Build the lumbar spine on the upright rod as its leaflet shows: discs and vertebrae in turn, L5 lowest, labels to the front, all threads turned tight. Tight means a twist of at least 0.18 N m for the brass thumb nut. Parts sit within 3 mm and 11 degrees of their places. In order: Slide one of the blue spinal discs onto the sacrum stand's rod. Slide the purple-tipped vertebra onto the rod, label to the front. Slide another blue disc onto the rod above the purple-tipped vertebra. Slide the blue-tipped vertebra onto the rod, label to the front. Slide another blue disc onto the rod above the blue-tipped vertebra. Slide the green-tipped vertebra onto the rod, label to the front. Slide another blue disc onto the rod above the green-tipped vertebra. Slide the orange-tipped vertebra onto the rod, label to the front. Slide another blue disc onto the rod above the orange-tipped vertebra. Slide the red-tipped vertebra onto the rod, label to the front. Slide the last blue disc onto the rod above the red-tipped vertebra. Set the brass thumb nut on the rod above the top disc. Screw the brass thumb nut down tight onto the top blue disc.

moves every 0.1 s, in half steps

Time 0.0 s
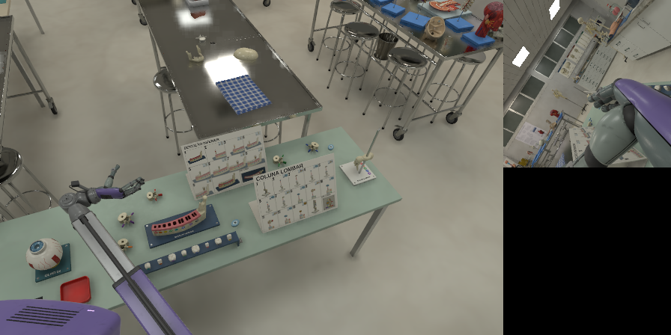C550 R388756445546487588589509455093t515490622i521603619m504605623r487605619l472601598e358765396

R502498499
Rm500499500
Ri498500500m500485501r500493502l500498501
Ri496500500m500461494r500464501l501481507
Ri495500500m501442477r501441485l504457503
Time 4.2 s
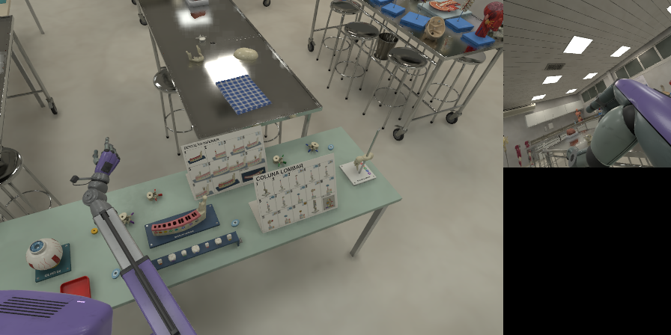C550 R355748474454512588566439543034t515511622i515584623m506536587r491532578l482532570e377762399

R463524494493470470500
R464526492495472469500
R467528488495472469500
R469532484495472469500
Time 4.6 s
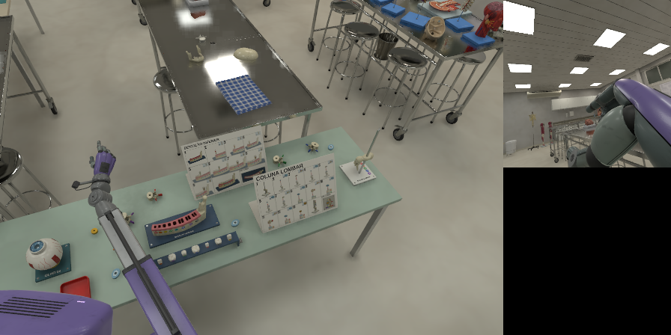C550 R347754472442526578544430556034t515511622i515584623m506536587r491532578l482532570e381763399

R471536483493470470500
R471540479491470471500
R473544474489468474500
R476548467486466478500
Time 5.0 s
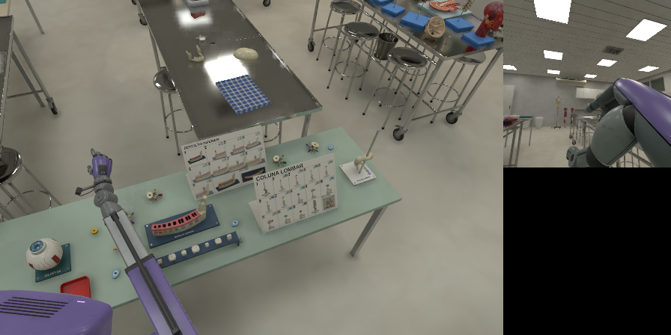C550 R342762469436539566522427565034t515511622i515584623m506536587r491532578l482532570e386764399

R480552465485464483500
R482554462483464484500
R484554456479464486500
R488554450479466486500
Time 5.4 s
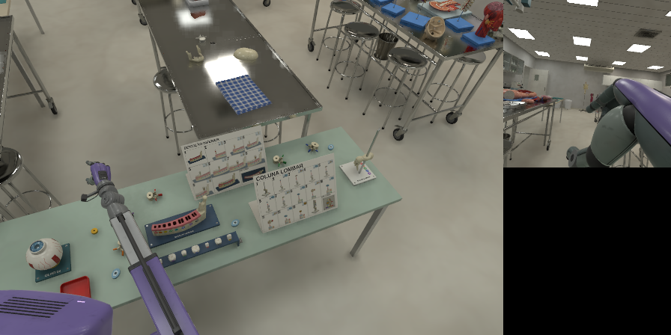C550 R337774460427554542495435576034t515511622i515584623m506536587r491532578l482532570e391766399

R493554447481466485500
R496556445484466481500
R504554446486466478500
R508556446492466475500
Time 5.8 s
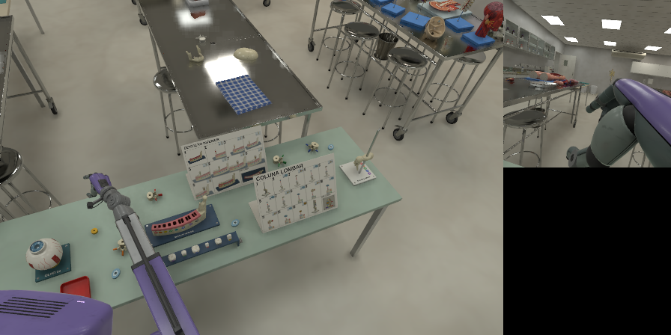C550 R336785449428567520471445579034t515511622i515584623m506536587r491532578l482532570e396768398

R513556446495466473500
R516558444495466473500
R521556444494468471500
R527556443492468472500
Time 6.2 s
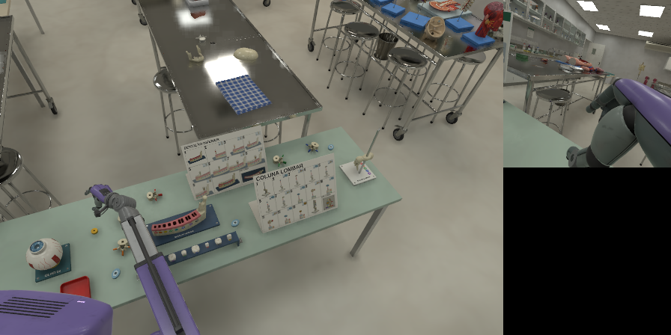C550 R339797438439579504447455571034t515511622i515584623m506536587r491532578l482532570e400771398

R530556441492466472500
R534556440493466474500
R538554439492466475500
R542554438492466475500
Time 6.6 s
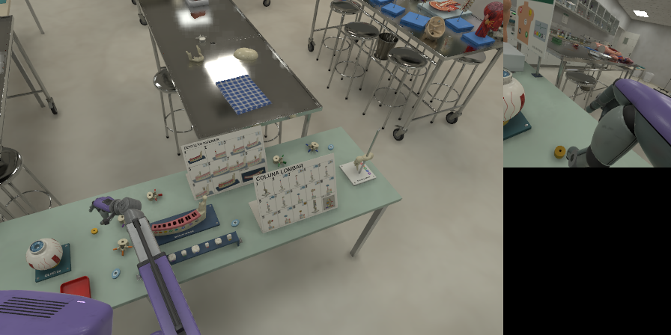C550 R345807428451587490428467561034t515511622i515584623m506536587r491532578l482532570e404773397

R546552438490466476500
R550552436490466476500
R554548436487466475500
R559546436487466475500
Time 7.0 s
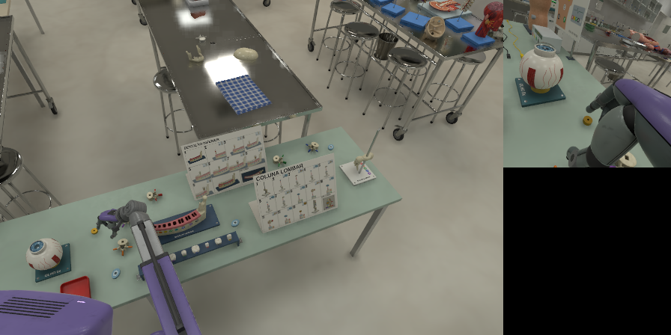C550 R354818415469592475413482545034t515511622i515584623m506536587r491532578l482532570e408776396

R563544435485466476500
R563540435486468478500
R556532444486472482500
R545522456488478486500
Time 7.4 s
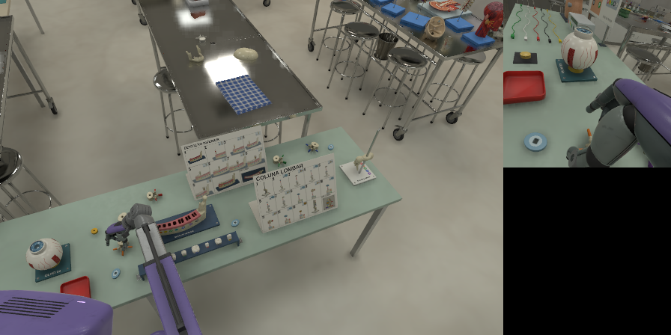C550 R367827402489592462403499526034t515511622i515584623m506536587r491532578l482532570e412779395

R528510476494486492500
hold
R504500498499498498500
hold
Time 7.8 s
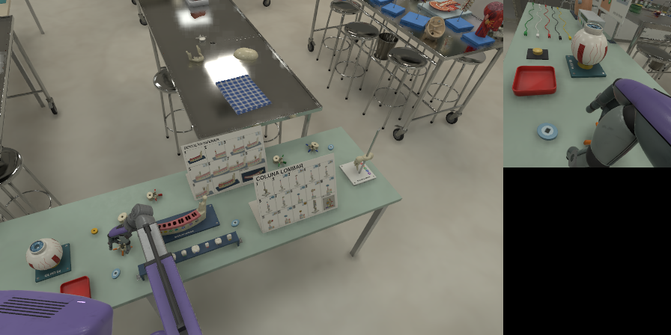C550 R370828400493591459402503521034t515511622i515584623m506536587r491532578l482532570e413780395

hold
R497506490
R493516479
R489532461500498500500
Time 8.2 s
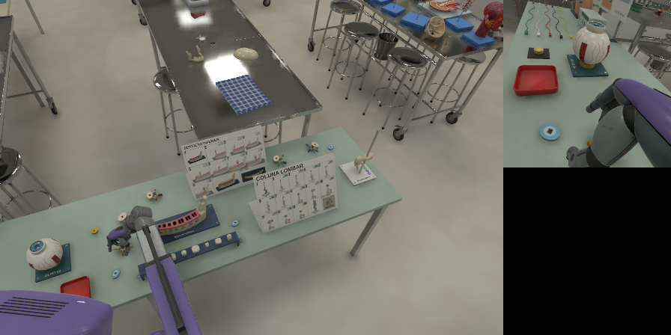C550 R369830397494591459402503521034t515511622i515584623m506536587r491532578l482532570e412781394

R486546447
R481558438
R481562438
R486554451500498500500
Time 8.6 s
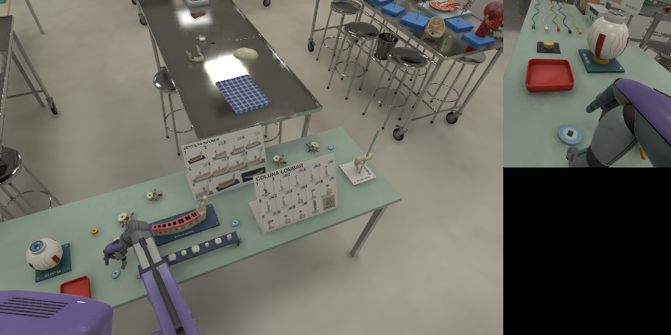C550 R365841386494591459402503520034t515511622i515584623m506536587r491532578l482532570e409789385

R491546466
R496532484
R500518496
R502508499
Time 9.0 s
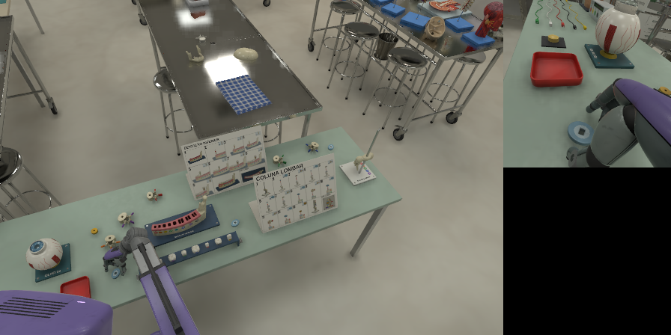C550 R364847383495591459402503519034t515511622i515584623m506536587r491532578l482532570e408795381

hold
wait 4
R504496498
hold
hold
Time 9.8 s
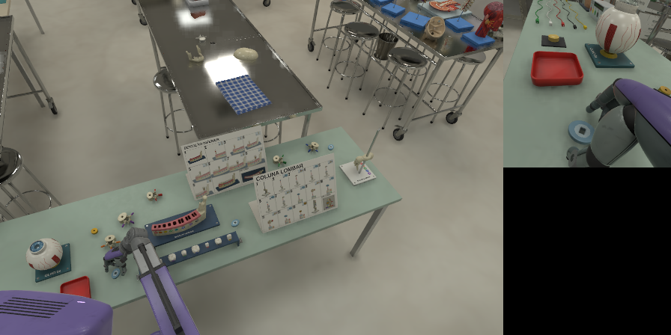C550 R364847383495591459402503520034t515511622i515584623m506536587r491532578l482532570e409796381

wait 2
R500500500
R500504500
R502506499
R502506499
